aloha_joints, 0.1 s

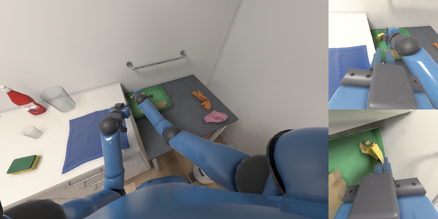R joints -27 42 51 -19 -36 -68, 790 93 873, 83 20 -52, 50 12 86, 6. L joints -9 3 137 -1 -77 1, 560 142 1008, 88 -12 -47, -14 -99 0, 16. Torso joints 593. Base. Head -10 52. Camera 104 -13 1511, 61 -11 -79, -17 -98 0
[-0.161, 0.046, 2.384, -0.020, -1.346, 0.017, 0.17, -0.466, 0.726, 0.894, -0.330, -0.630, -1.184, 0.07, 0.593, 0.000, 0.000, 0.000, -0.176, 0.909]

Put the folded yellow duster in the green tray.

[-0.161, 0.046, 2.384, -0.020, -1.346, 0.017, 0.17, -0.467, 0.712, 0.927, -0.313, -0.667, -1.202, 0.04, 0.593, 0.000, 0.000, 0.000, -0.176, 0.909]
